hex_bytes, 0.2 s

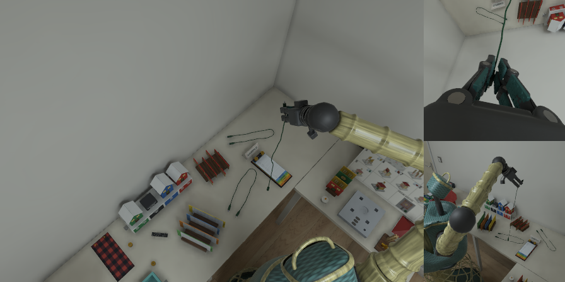R 275 892 633, -21 77 60, -96 -5 -27, 10. Camera 1568, 0 87 50, 100 0 0

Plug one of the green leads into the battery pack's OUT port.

7D89298347B28067A2FEF
